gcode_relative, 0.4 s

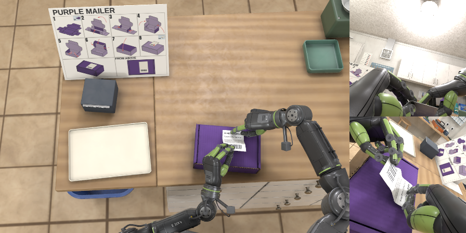R 566 -114 982, -2 5 -100, 1 100 5, 0, tips 33 78 94, 29 111 121, 5 40 64, -10 38 59, -22 37 55. L 474 -51 1027, 89 -44 -13, -38 -56 -73, 0, tips 14 -41 124, 23 -52 125, 6 -53 123, -10 -42 60, -21 -41 54. Base. Camera 62 58 2286, 36 8 -93, 22 -98 0

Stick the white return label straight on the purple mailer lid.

T1 G91 G1 X0.1 Y0.0 Z1.2 A0.3 B0.1 C0.0 S0.0
T2 G91 G1 X0.1 Y-0.2 Z-0.6
